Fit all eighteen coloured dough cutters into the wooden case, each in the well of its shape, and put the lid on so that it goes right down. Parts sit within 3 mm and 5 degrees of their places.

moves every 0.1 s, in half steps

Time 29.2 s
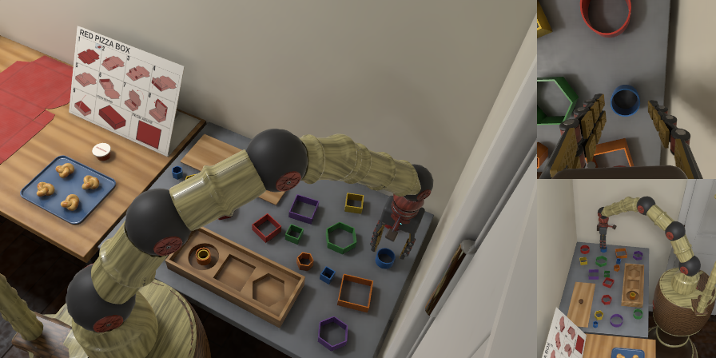C551 R587798428500600500588500453062e505670393

R493530499
R493536499
R497526499500500500482
R496514497
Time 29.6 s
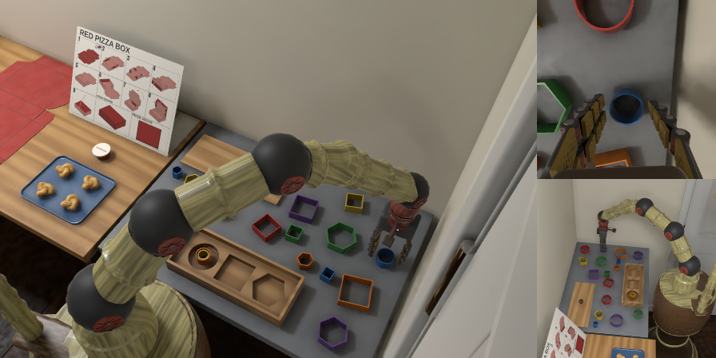C551 R586804428499600500588501453062e507673394

R496502497
hold
hold
hold
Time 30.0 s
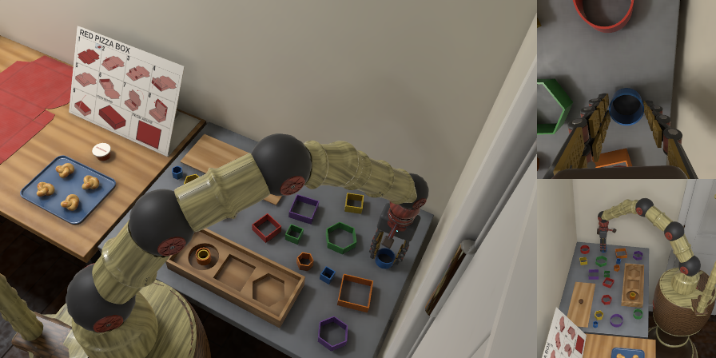C551 R586805428500600500588500453050e507673394

hold
hold
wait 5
R496470497
R495442498
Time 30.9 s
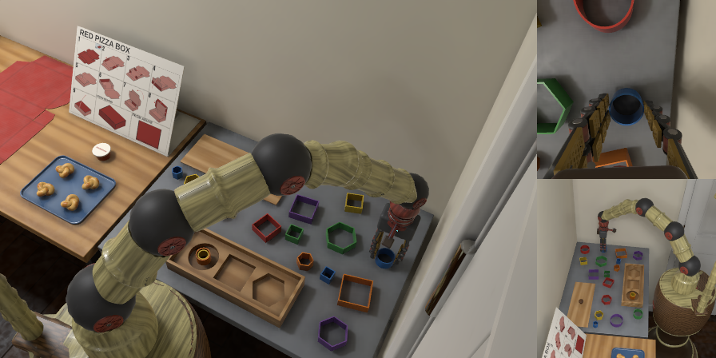C551 R586803428500600500588501453050e507672394

R477418499
R452420499
R424438499
R402466500
